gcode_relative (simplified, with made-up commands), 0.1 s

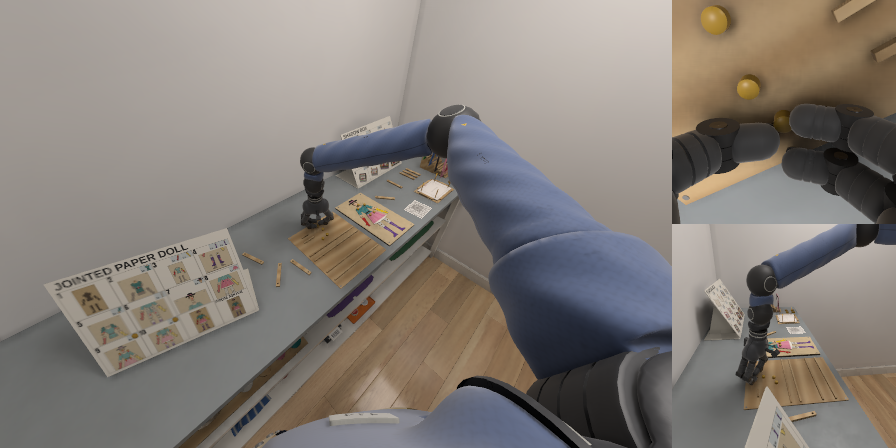R 895 -106 7, 17 -2 -98, 9 100 0, 3, tips 0 -15 159, 15 13 160, -15 10 159. Base. Camera 139 -23 738, 70 -16 -69, -22 -97 0

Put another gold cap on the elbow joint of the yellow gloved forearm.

G91 G1 X0.4 Y0.3 Z1.4 A0.0 B0.0 C0.0 S0.6
M100 (index) 0.0 -1.7 0.3
